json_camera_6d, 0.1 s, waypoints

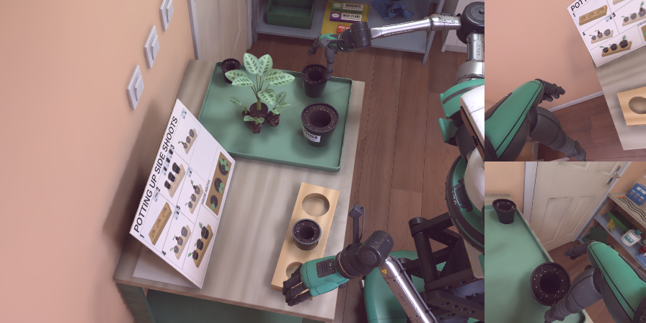R 243 -305 1950, -19 63 75, -37 -75 54, 96, tips 15 -12 123, 24 104 125, 6 106 125, -10 40 66, -21 39 59. L 160 275 1381, 3 57 82, 100 -7 1, 96, tips 15 12 123, 21 -106 124, 4 -106 125, -13 -107 122, -28 -104 102. Base. Camera 1561, -3 -57 -82
{"right": {"position": [0.243, -0.305, 1.950], "rotation": [-0.909, 0.178, -0.377, -0.373, -0.753, 0.542], "gripper": 0.096, "thumb": [0.015, -0.012, 0.123], "index": [0.024, 0.104, 0.125], "middle": [0.006, 0.106, 0.125], "ring": [-0.010, 0.040, 0.066], "little": [-0.021, 0.039, 0.059]}, "left": {"position": [0.160, 0.275, 1.381], "rotation": [-0.059, -0.819, 0.570, 0.998, -0.067, 0.007], "gripper": 0.096, "thumb": [0.015, 0.012, 0.123], "index": [0.021, -0.106, 0.124], "middle": [0.004, -0.106, 0.125], "ring": [-0.013, -0.107, 0.122], "little": [-0.028, -0.104, 0.102]}, "base": [0.000, 0.000, 0.000]}

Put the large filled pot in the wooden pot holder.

{"right": {"position": [0.240, -0.296, 1.959], "rotation": [-0.909, 0.176, -0.378, -0.372, -0.753, 0.543], "gripper": 0.096, "thumb": [0.015, -0.012, 0.123], "index": [0.024, 0.105, 0.124], "middle": [0.006, 0.106, 0.125], "ring": [-0.010, 0.039, 0.065], "little": [-0.021, 0.039, 0.059]}, "left": {"position": [0.159, 0.275, 1.381], "rotation": [-0.059, -0.819, 0.571, 0.998, -0.067, 0.007], "gripper": 0.096, "thumb": [0.015, 0.012, 0.123], "index": [0.021, -0.106, 0.124], "middle": [0.004, -0.106, 0.125], "ring": [-0.013, -0.107, 0.122], "little": [-0.028, -0.104, 0.102]}, "base": [0.000, 0.001, 0.001]}
